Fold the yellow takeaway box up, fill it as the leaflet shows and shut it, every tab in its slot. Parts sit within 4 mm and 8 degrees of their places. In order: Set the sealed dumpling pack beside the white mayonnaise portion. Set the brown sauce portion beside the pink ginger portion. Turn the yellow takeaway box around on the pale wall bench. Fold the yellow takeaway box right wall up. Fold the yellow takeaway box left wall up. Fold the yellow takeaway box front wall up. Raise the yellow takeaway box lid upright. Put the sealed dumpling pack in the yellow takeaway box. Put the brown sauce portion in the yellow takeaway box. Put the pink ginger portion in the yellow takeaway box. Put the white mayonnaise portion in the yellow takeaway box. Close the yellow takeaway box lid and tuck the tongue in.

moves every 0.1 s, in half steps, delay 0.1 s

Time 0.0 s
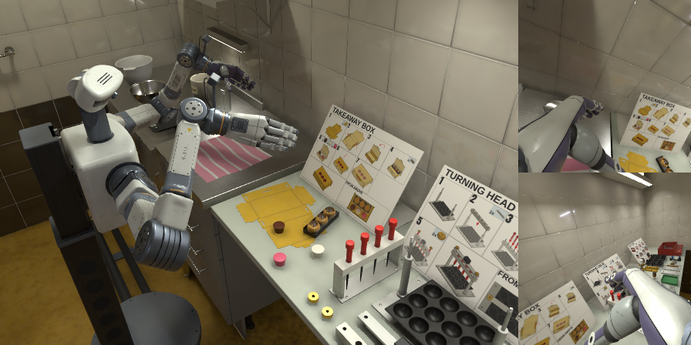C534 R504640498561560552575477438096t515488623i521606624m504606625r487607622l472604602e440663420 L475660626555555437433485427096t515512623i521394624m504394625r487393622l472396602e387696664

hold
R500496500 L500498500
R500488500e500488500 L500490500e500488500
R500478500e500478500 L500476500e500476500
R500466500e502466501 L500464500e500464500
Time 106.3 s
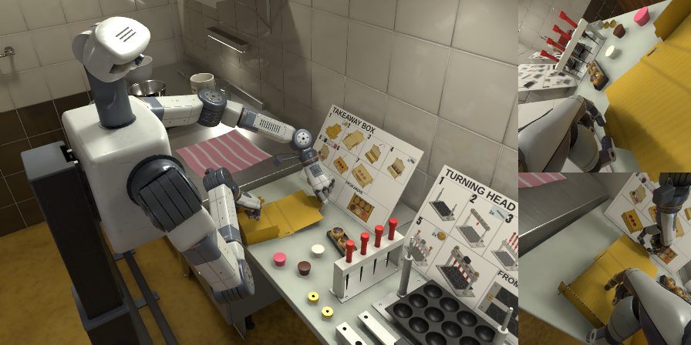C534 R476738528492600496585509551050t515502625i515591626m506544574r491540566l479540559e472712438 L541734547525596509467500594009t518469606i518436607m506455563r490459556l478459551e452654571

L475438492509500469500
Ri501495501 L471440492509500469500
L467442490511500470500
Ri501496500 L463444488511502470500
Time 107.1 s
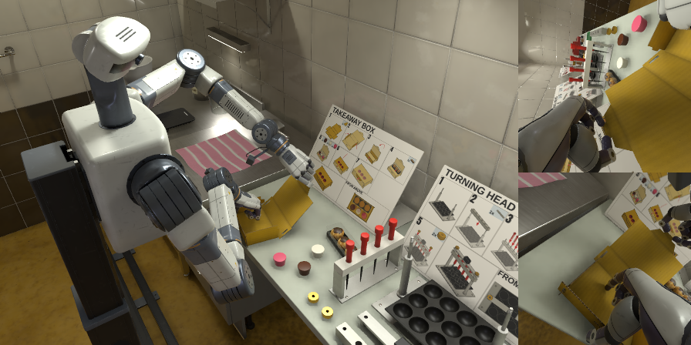C534 R476738528492600496585509551050t515502625i515590625m506544574r491540566l479540559e472712438 L528709542562575520468501595008t518469606i518436607m506455563r490457556l478458550e438618585

Ri501497501 L451464486505498485500e501416476
L454472488507498486500e479464501
L467484495e480486508
Ri500497501 L485494499502500496500
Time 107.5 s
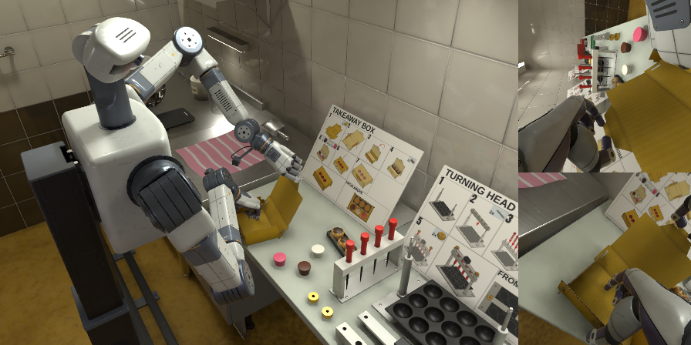C534 R476738528492600496585509552050t515502625i515590626m506544574r491540566l479540559e472712438 L520703539569568524467500594008t518469606i518436607m506455563r490457556l478458550e436607583

hold
Ri500498500 L502504501500500500500
Ri500499500
hold
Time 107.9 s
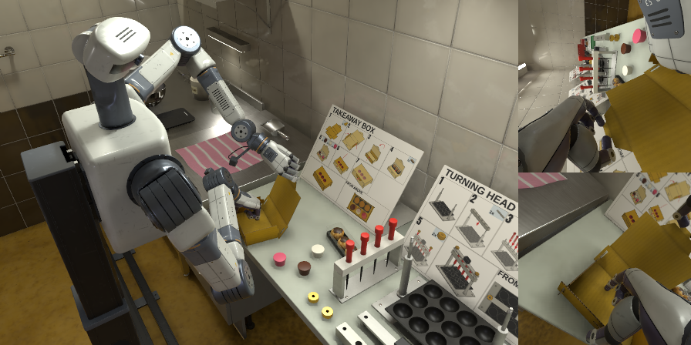C534 R476738528492600496585509552050t515502625i515590626m506544574r491540566l479540559e472712438 L519702539570568524467500594008t518469606i518436607m506455563r490457556l478458550e436607583

Lt500496498i501504498
Lt500499500i500501500
Ri501500500 Lt500501500i500499500
Lt500504501i500496500
Lt500507501i499494500m500500501
Lt498519504i497483505m500501505r500501502l500501501
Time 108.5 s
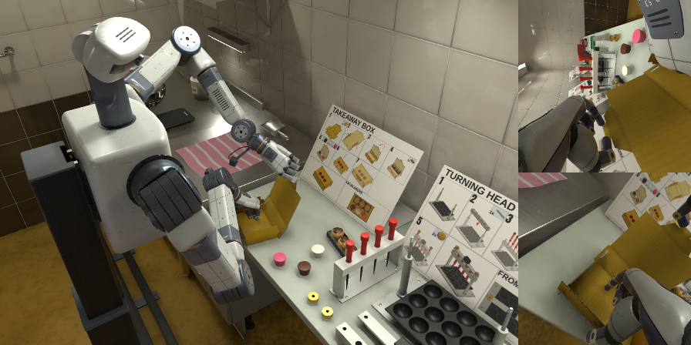C534 R476738528492600496585509552050t515502625i515590625m506544574r491540566l479540559e472712438 L519703539569568524467500594014t517473607i517433607m506455563r490457556l478458550e436607583

Lt499518511i498477516m500500506r500502506l501502505
Lt499522516i499480517m500500506r500502505l501503505
Ri500501500 Lt502515512m500500506r500501507l501502506
Lt500508506i500495503m500501505r500501505
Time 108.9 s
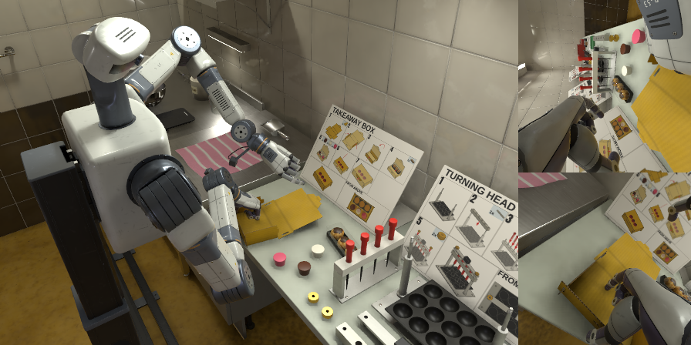C534 R476738528492600496585509552050t515502625i515590625m506544574r491540566l479540559e472712438 L519703539569568524467500594048t516495622i515409624m506456570r490459561l479461555e436607583

Lt499502501l500499503
Lt498501501r500500502l500500502
Lt499501500r500500501
hold
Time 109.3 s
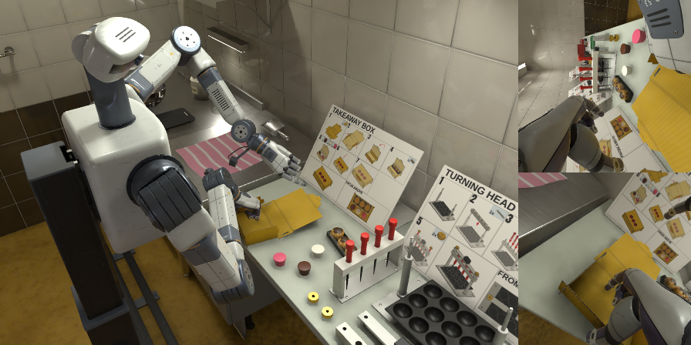C534 R476738528492600496585509552050t515502625i515591625m506544574r491540566l479540559e472712438 L519703539569568524467500594054t515500624i515406625m506457574r490460566l478461559e436607583

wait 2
L504498502
L513484505
L522472509
Ri500501501 L519478507
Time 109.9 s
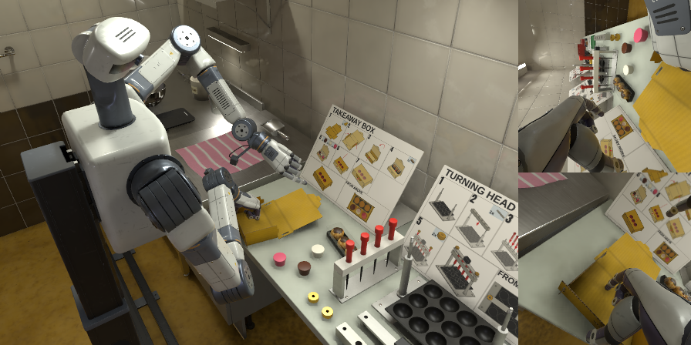C534 R476738528492600496585509552050t515502625i515591625m506544574r491540566l479540559e472712438 L521700540569568524467500594054t515500624i515406625m506457574r490460566l478461559e435606583

hold
Ri500502500
hold
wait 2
L506518519493502514500
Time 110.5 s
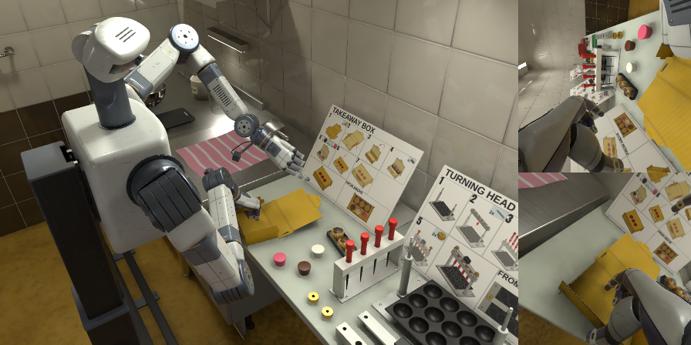C534 R476738528492600496585509552050t515502625i515591626m506544574r491540566l479540559e472712438 L522699540569568524467500594054t515500624i515406625m506457574r490460566l478461559e435605583

L510534538486504527500
L512544560482502536500
Ri500501500 L511546566481502538500e455632540
L511546564481502538500
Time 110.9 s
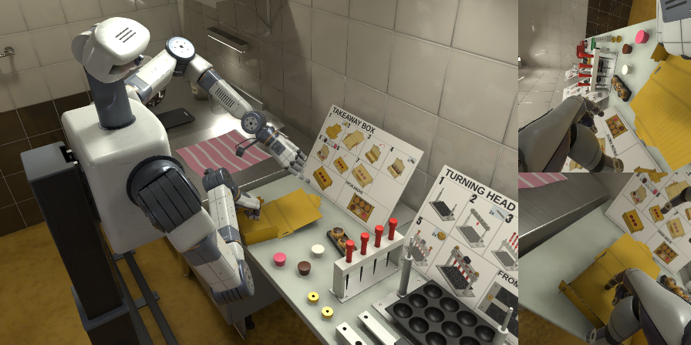C534 R476738528492600496585509552051t515502625i515591625m506544574r491540566l479540559e472712438 L523705547557580517468502595054t515500624i515406625m506457574r490460566l478461559e426627593

L511546553481502538500
Ri501502500 L512546551482502536500
L514546552480502535500
L514546556480500535500
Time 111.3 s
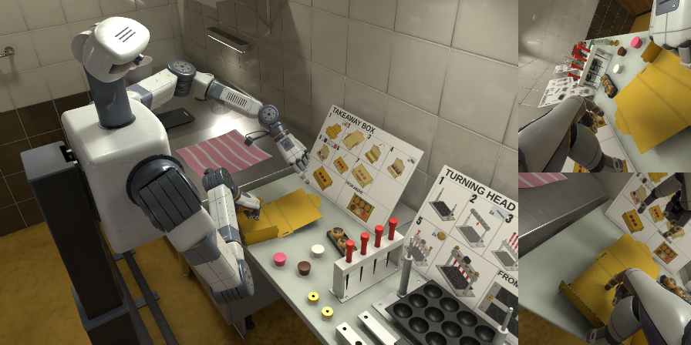C534 R476738528492600496585509552051t515502625i515591625m506544574r491540566l479540559e472712438 L524713556538592507469506595054t515500624i515406625m506457574r490460566l478461559e428637592

L513546554479500537500e557558457
L513542549481500533500e562560448
L511540544485500530500e565560439
L510540538488498523500e567554433
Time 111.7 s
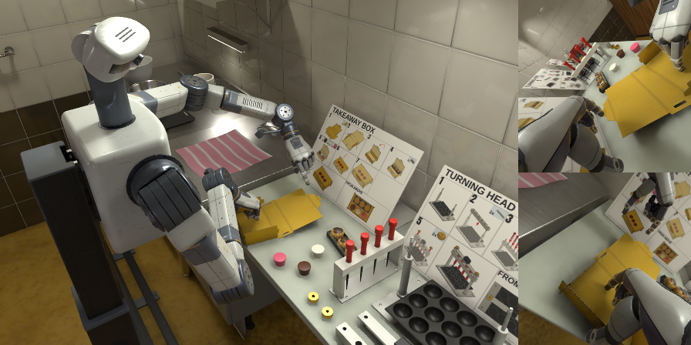C534 R476738528492600496585509552051t515502625i515591625m506544574r491540566l479540559e472712438 L526723567514599491467513593054t515500624i515406625m506457574r490460566l478461559e442651581

L504550527492498516500e560552430
L499556515495500511500
L495552506
Ri501502500 L489532499498502504500
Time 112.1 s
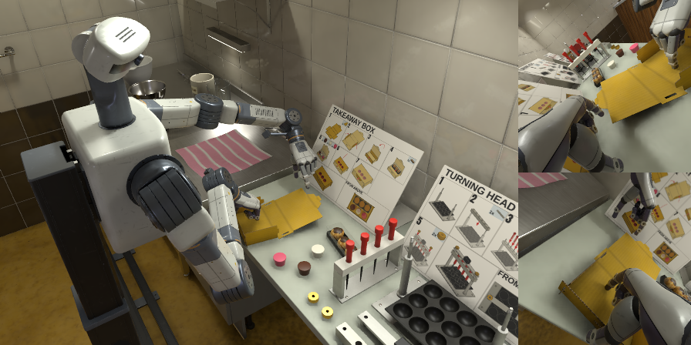C534 R476738528492600496585509552051t515502625i515591625m506544574r491540566l479540559e472712438 L526732570504599485465515593054t515500624i515406625m506457574r490460566l478461559e453661567

L481492497495506502500
L473458495491510504500
L469440495490514511500
L464442491489516517500
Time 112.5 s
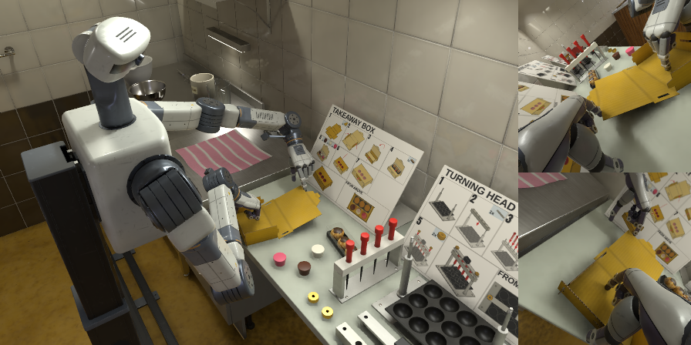C534 R476738528492600496585509552050t515502625i515591625m506544574r491540566l479540559e472712438 L522729569501598481469518593055t515500624i513404625m506457574r490460566l478461559e448658573

L462446487487516521500i504502501
Ri500503500 L458448486487516522500
L454456486489516521500i503503501
L450472484492516521500e485482521
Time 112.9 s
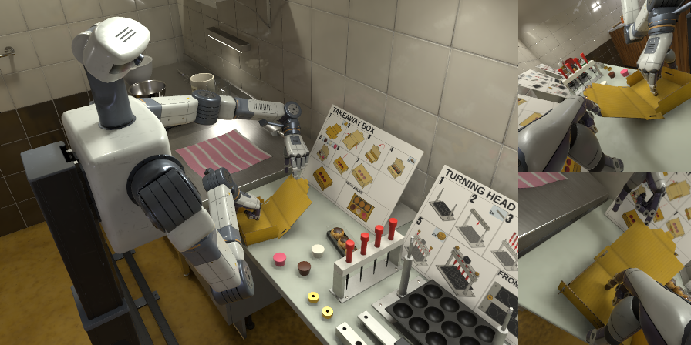C534 R476738528492600496585509552051t515502625i515591625m506544574r491540566l479540559e472712438 L514718566486596474476523594055t515500624i515405625m506457574r490460566l478461559e446654576

L451506482495518515500
L454534479497522510500
L461552476501524507500
L465554471502526505500
